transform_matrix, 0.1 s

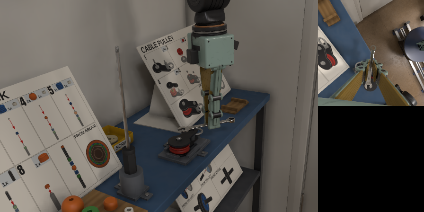R 666 -299 80, -3 3 -100, -79 62 4, 12. Camera 272 506 495, 54 -75 -38, -83 -56 -7
matrix: -0.618 -0.785 -0.033 0.666 -0.786 0.618 0.026 -0.299 0.000 0.042 -0.999 0.080; gripper: 0.012

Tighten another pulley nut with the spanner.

matrix: -0.543 -0.839 -0.029 0.667 -0.839 0.543 0.015 -0.304 0.003 0.033 -0.999 0.067; gripper: 0.000
